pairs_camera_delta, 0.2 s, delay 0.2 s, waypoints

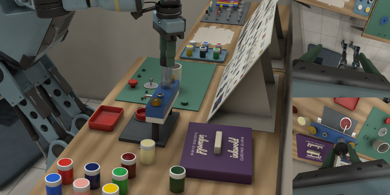R 57 -105 1329, 0 90 45, -33 -42 84, 38. L 17 -562 1900, -1 89 45, -26 43 -86, 110. Camera 703, 1 -89 -45

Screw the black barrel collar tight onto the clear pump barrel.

R: position x=+0 y=+0 z=+0 rotation rx=+0.1 ry=-6.9 rz=-3.5 grip=+10 | L: position x=+0 y=+1 z=+0
